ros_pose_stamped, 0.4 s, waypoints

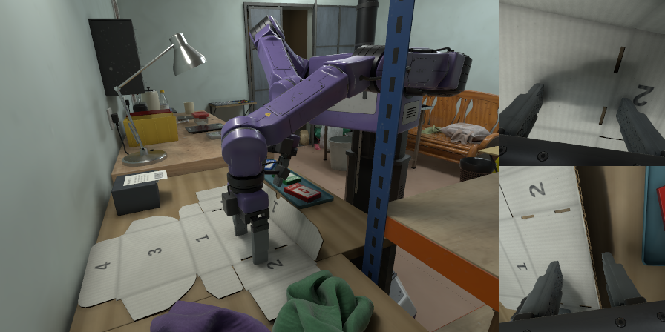R 534 49 86, 30 -8 -95, -92 25 -31, 50. L 666 138 15, 1 0 -100, 27 96 0, 91. Base. Camera 933 506 340, -57 -75 -33, -78 62 -6
right_pose: {position: {x: 0.5336, y: 0.0491, z: 0.0862}, orientation: {x: -0.599, y: 0.786, z: -0.122, w: 0.096}}
right_gripper: {position: 0.0502}
left_pose: {position: {x: 0.6659, y: 0.1382, z: 0.0148}, orientation: {x: 0.137, y: 0.991, z: 0.000, w: 0.004}}
left_gripper: {position: 0.0915}
base: {forward: 0.0000, left: 0.0000, turn_left: 0.000}

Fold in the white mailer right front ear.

right_pose: {position: {x: 0.5209, y: 0.0527, z: 0.0836}, orientation: {x: -0.597, y: 0.783, z: -0.138, w: 0.104}}
left_pose: {position: {x: 0.6649, y: 0.1391, z: 0.0013}, orientation: {x: 0.137, y: 0.991, z: 0.001, w: 0.000}}
left_gripper: {position: 0.0920}
base: {forward: -0.0001, left: 0.0000, turn_left: 0.001}
